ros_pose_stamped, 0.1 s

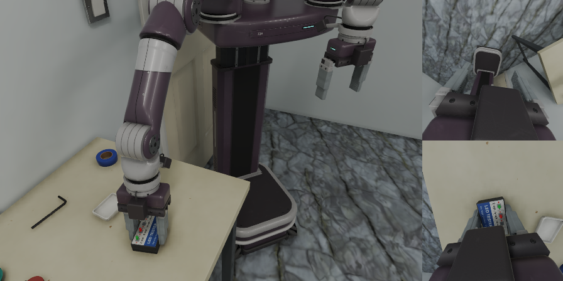R 504 -537 21, 17 -10 -98, -51 -86 0, 54. L 414 -17 220, 0 0 -100, 0 -100 0, 94. Camera 902 -538 559, -74 28 -61, 36 93 -1
right_pose: {position: {x: 0.5036, y: -0.5372, z: 0.0213}, orientation: {x: 0.960, y: -0.261, z: 0.096, w: 0.025}}
right_gripper: {position: 0.0545}
left_pose: {position: {x: 0.4139, y: -0.0175, z: 0.2201}, orientation: {x: -1.000, y: 0.001, z: 0.000, w: 0.000}}
left_gripper: {position: 0.0940}

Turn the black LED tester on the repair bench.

right_pose: {position: {x: 0.5034, y: -0.5374, z: 0.0213}, orientation: {x: 0.960, y: -0.261, z: 0.096, w: 0.024}}
right_gripper: {position: 0.0446}
left_pose: {position: {x: 0.4131, y: -0.0241, z: 0.2171}, orientation: {x: -1.000, y: 0.016, z: -0.009, w: -0.006}}
